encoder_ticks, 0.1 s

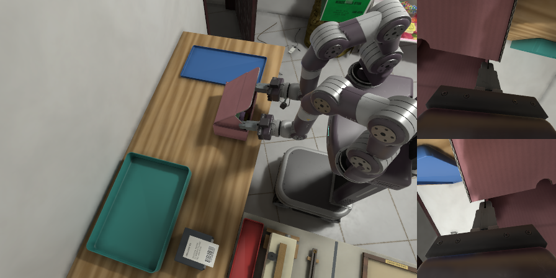R joints -27 21 70 97 29 -84 6, 472 -101 128, 98 -4 -21, 5 100 4, 2. L joints -29 8 88 83 32 -77 2, 470 95 128, 98 5 -20, -6 100 -4, 2. Torso joints 695. Base. Camera 357 572 1056, 22 -37 -90, -94 -32 -11
1744,2291,2839,3147,2373,1087,2119,2,1720,2142,3047,2987,2413,1168,2067,2,695,0,0,2048

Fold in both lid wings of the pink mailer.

1743,2287,2862,3123,2372,1081,2110,0,1718,2189,3002,3016,2406,1140,2084,0,696,0,0,2048
